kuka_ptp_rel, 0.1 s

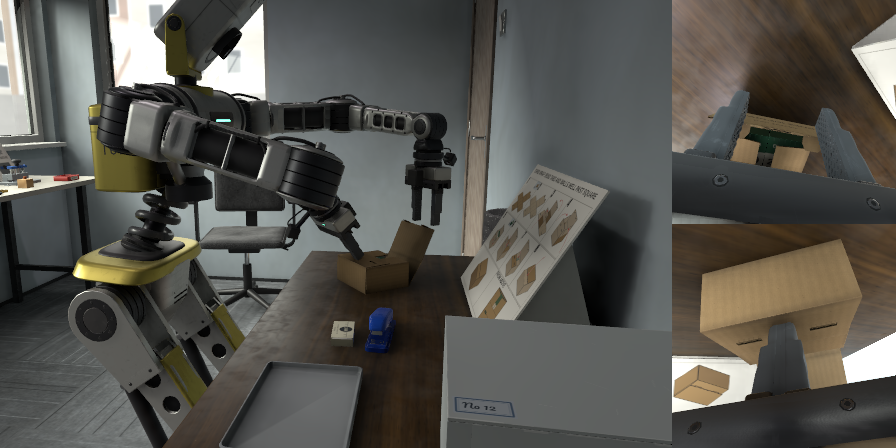R joints 75 7 -101 113 -144 74 -103, 363 112 74, 46 36 -81, -61 79 0, 0. L joints 93 42 -98 84 93 -85 -100, 509 226 135, -1 0 -100, 62 -79 0, 58. Torso joints 355. Base. Camera 496 -993 363, -16 97 -20, 99 16 0

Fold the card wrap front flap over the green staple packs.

R: PTP_REL {A1 -0.41, A2 0.14, A3 0.64, A4 0.13, A5 -0.01, A6 0.47, A7 -0.55}
L: PTP_REL {A1 0.01, A2 0.00, A3 0.01, A4 -0.19, A5 0.03, A6 -0.04, A7 -0.20}
SET_torso({t1 -1.6})
